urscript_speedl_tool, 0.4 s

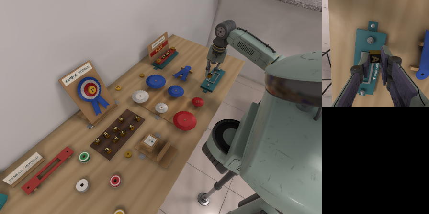R 299 629 754, -1 100 -1, -92 -1 40, 19. Base. Camera 1586, 3 78 63, 100 -4 0

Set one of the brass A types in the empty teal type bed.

speedl(in_tool([-0.064, -0.048, 0.073, 0.00, -0.01, 0.37]), a=5)
rq_move(227)
set_base([0.000, 0.000, 0.000])
